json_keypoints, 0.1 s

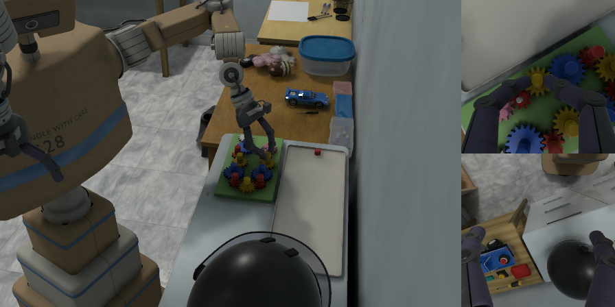R 344 -277 357, 0 0 -100, 0 100 0, 126, tips 0 -74 146, 0 74 147. L 400 387 61, 53 -4 -85, -10 -100 -1, 13, tips 0 14 145, 0 -15 146. Base. Camera 921 -544 856, -45 66 -60, 83 56 0
{"right": {"points": [344.1, -276.9, 477.1, 343.9, -350.0, 357.1, 344.0, -203.9, 357.1], "thumb": [0.0, -74.4, 146.1], "index": [0.0, 73.6, 146.7]}, "left": {"points": [337.2, 392.5, 163.3, 398.7, 371.1, 61.2, 401.9, 403.6, 61.5], "thumb": [0.0, 14.2, 145.1], "index": [0.0, -15.1, 145.9]}, "base": [0.0, 0.0, 0.000]}

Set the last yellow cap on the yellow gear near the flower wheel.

{"right": {"points": [343.9, -277.0, 477.1, 343.9, -350.0, 357.0, 343.9, -203.9, 357.1]}, "left": {"points": [336.5, 392.3, 157.5, 398.5, 377.0, 55.5, 400.5, 397.0, 55.7], "thumb": [0.0, 6.0, 142.0], "index": [0.0, -2.3, 141.2]}, "base": [0.2, -0.1, 0.000]}
